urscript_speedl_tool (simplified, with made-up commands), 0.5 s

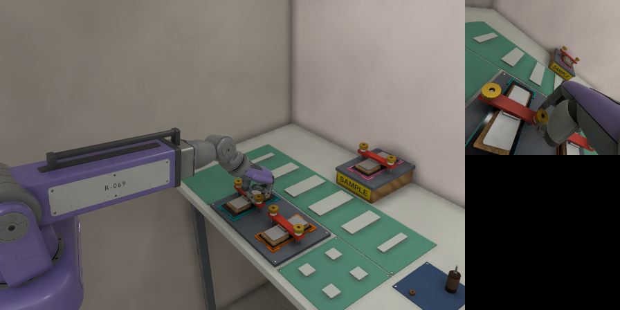R 27 705 973, 0 100 0, 92 0 39, 2, tips 9 31 120, 17 63 122, 7 33 70, -8 29 64, -17 31 56. Base. Camera 766, -3 50 87, 100 7 0

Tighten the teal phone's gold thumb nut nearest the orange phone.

speedl(in_tool([0.002, 0.001, 0.000, 0.00, -0.01, 0.61]), a=5)
rq_move(254)
set_thumb([0.003, 0.002, -0.002])
set_index([0.000, 0.000, 0.000])
set_middle([0.000, 0.000, 0.000])
set_ring([0.000, 0.000, 0.000])
set_little([0.000, 0.000, 0.000])
set_base([0.000, 0.000, 0.000])
